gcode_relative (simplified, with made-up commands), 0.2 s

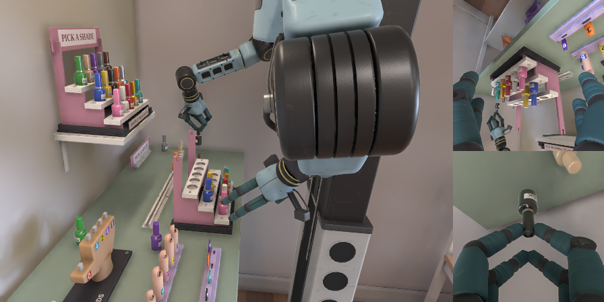R 303 -500 134, -19 -42 -89, 91 -42 0, 8, tips 19 -12 130, 19 12 130, -19 5 128, -19 -6 128. L 93 76 153, 41 -49 -77, 76 65 0, 112, tips 19 66 131, 19 -66 131, -19 -66 131, -19 66 131. Base. Camera 127 686 511, 5 -93 -37, -100 -8 6

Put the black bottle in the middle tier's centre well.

T1 G91 G1 X-5.8 Y18.8 Z29.9 A-0.3 B0.3 C7.1 S0.0
T1 M100 (thumb) 0.0 -1.0 1.1
T1 M100 (index) 0.0 1.0 1.0
T1 M100 (ring) 0.0 -0.5 1.0
T2 G91 G1 X-0.4 Y-0.1 Z0.1
